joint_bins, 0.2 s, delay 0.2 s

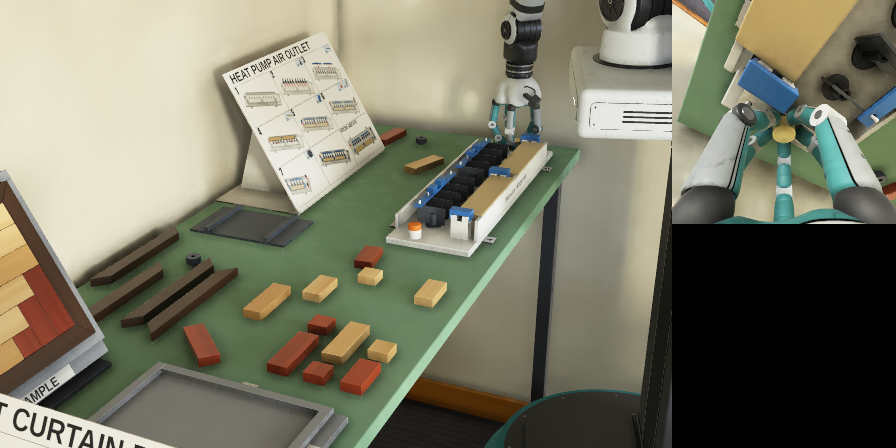R joints 60 38 126 0 15 -27, 259 -344 33, 0 -1 -100, 84 -55 1, 27, tips 0 -20 146, 19 -7 146, 13 17 147, -13 18 147, -20 -7 146. Torso joints 741. Base. Camera 259 1653 688, 19 -90 -40, -98 -19 -3

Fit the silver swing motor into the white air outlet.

128 124 129 128 131 128 83 128 122 128 134 126 128 131 132 128 125 132 128 123 127 128 128 128 128 128
